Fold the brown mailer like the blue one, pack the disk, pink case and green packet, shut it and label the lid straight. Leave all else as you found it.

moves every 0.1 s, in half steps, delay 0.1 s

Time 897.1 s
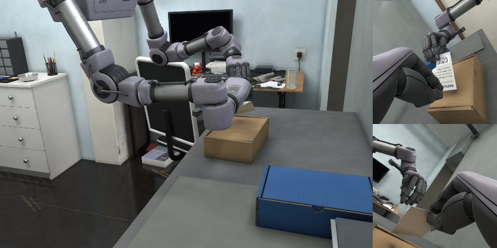C520 R544573502537553577523415548000t516540623i520548625m505546625r489545620l472548610e451549479 L547574536500589454502545589000t515459624i521449626m505450626r489449622l471448609e480549618

R494538489t503522490i499487494m500493496r500500501 L532512485496534499500
R489532482t502516493i499488495m500495497 L532512485496534499500
R491526479500500500500 L530512485496532499500
R493524483r500499500 L525514482496530499500
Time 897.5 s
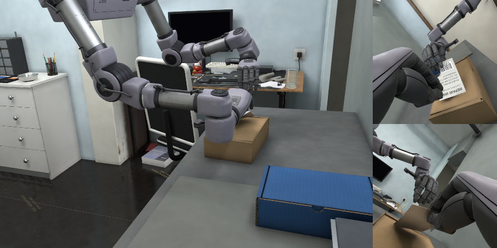C520 R543580499537553577523415548000t516541623i521550625m505546625r489545621l472548610e452548476 L554576533490587452524548584000t515459624i521449626m505450626r489449622l471448609e494549607

R493526483 L516516473496522499500
R494526485 L503518465498514498500
R492524489 L487522457
R494522489 L480524451
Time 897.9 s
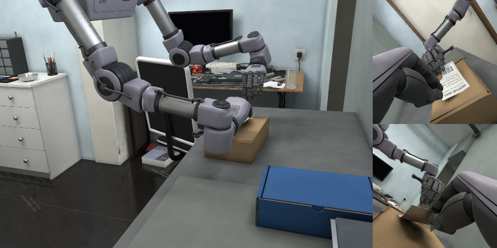C520 R541585496537553577523415548000t516541623i521549625m505546625r489544621l472548610e454547472 L555580526485586452535550579000t515459624i521449626m505450626r489449622l471448609e499549595

R494524489 L475526447
R494524491 L476524451
R497518494t502516493i499486494m500494496 L483516468
Rt503517493i499483492m500492495r500500499
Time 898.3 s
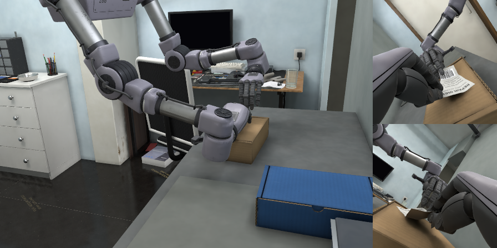C520 R541589493537552577522415548000t515543622i521551626m505547625r489544621l472548610e456545469 L550585516485586452534550579000t515459624i521449626m505450626r489449622l471448609e494551586

Rt503518492i498481491m500490494r500499499
Rt503519491i498479490
hold
hold
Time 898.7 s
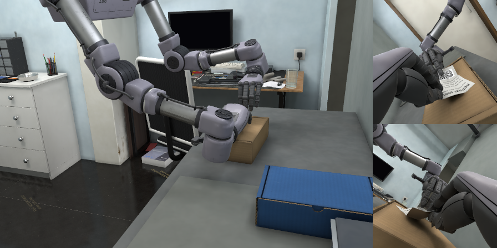C520 R541589493537552577522415548000t515544622i521552626m505547625r490543620l472548610e456545469 L550585516485587452534550580000t515459624i521449626m505450626r489449622l471448609e494551586

hold
hold
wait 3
Rt503517492m500489494
hold
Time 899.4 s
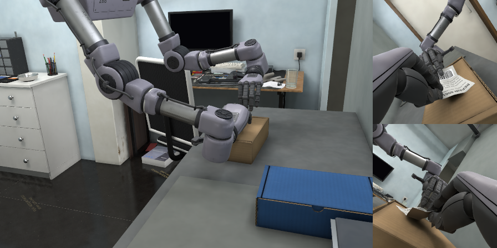C520 R541589493537552577522415548000t515544622i521552626m505547625r490543620l472548610e456545469 L550585516485587452534550580000t515459624i521449626m505450626r489449622l471448609e494551586

hold
R498510502
hold
hold
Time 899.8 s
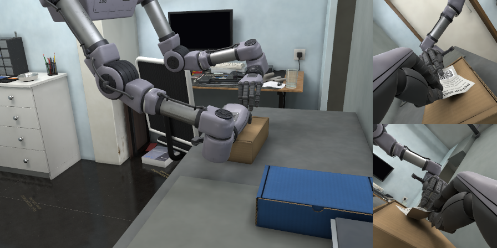C520 R541589493537552577522415548000t516544622i521552626m505547625r490543620l472548610e456545469 L550585516485587452534550580000t515459624i521449626m505450626r489449622l471448609e494551586

hold
hold
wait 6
Rt503516493i498478490m500489493
hold
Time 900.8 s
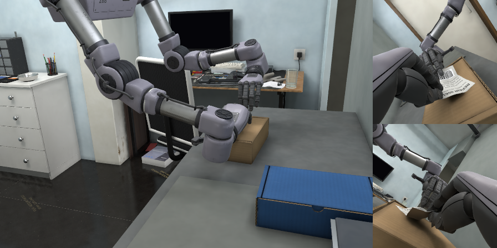C520 R541589493537552577522415548000t516544622i521552626m505547625r490543620l472548610e456545469 L550585516485587452534550580000t515459624i521449626m505450626r489449622l471448609e494551586

hold
Ri498481491
hold
hold
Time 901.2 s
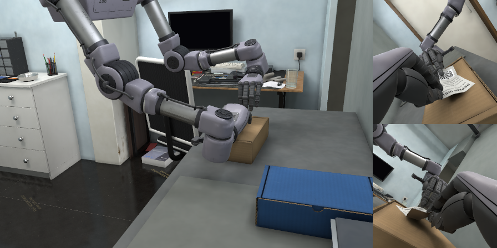C520 R541589493537552577522415548000t516544622i521551626m505547625r490543620l472548610e456545469 L550585516485587452534550580000t515459624i521449626m505450626r489449622l471448609e494551586

Ri498478490
hold
hold
R499502506i498480491
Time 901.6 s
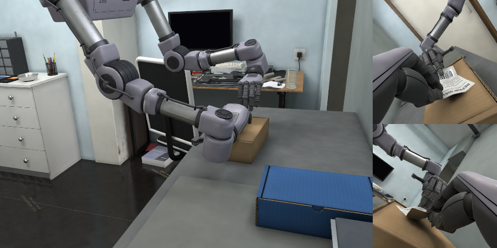C520 R541589493537552577522415548000t516544622i521551626m505547625r490543620l472548610e456545469 L550585516485587452534550580000t515459624i521449626m505450626r489449622l471448609e494551586

R502494510
R502486512i498479490
R504480512
R504476510t504519491m500493495
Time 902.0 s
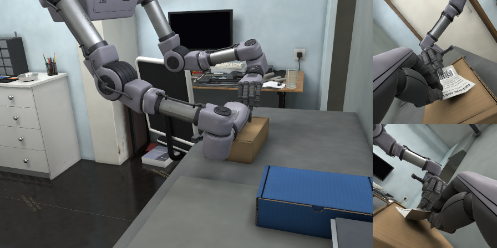C520 R541586495537553577523415548000t515542623i521550625m505544624r490543620l472548610e454547472 L550585516485587452534550580000t515459624i521449626m505450626r489449622l471448609e494552586

R503478508
R503486506
hold
hold
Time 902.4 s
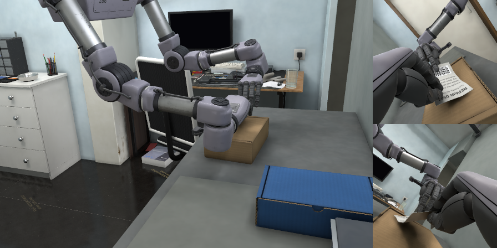C520 R542583496536553576523415548000t516542623i521549625m505544624r490543620l472548610e453548473 L550585516485587452534550580000t515459624i521449626m505450626r489449622l471448609e494551586

hold
hold
hold
R502500498i498480490m500494497
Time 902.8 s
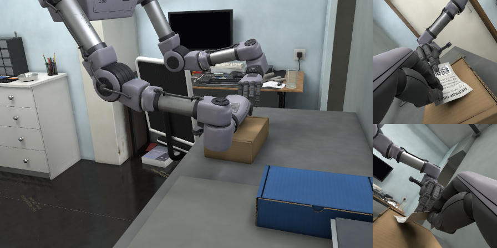C520 R542583496537553576523415548000t516542623i521549625m505544624r490543620l472548610e453548473 L550585516485587452534550580000t515459624i521449626m505450626r489449622l471448609e494551586

hold
hold
hold
hold
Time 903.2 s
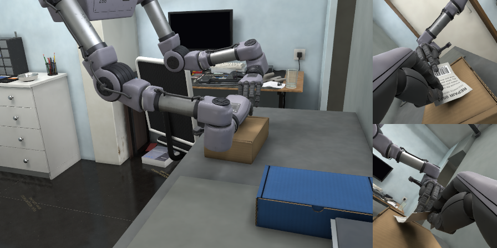C520 R542583496537553577523415548000t515542623i521549625m505544624r490543620l472548610e453547473 L550585516485587452534550580000t515459624i521449626m505450626r489449622l471448609e494551586

hold
hold
hold
hold
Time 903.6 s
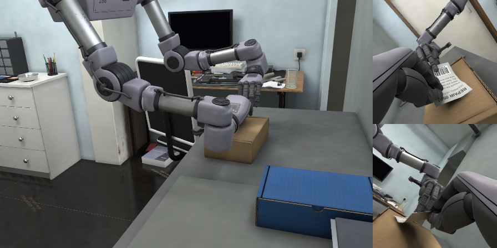C520 R542583496537553576523415548000t515542623i521549625m505544624r490543620l472548610e453547473 L550585516485587452534550580000t515459624i521449626m505450626r489449622l471448609e494551586

hold
hold
hold
Rt503514494i499484492m500496497r500501500
Rt503511496i499486494m500498498r500501501
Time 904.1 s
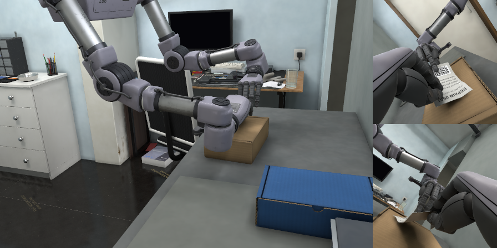C520 R542583496537553576523415548000t516541623i521549625m505544624r490543620l472548610e453547473 L550585516485587452534550580000t515459624i521449626m505450626r489449622l471448609e494551586

Rt502508498i499487495
Rt502506498i499488495m500499499r500501501
Rt502506498i499489495
Rt502506498i499491496r500501500
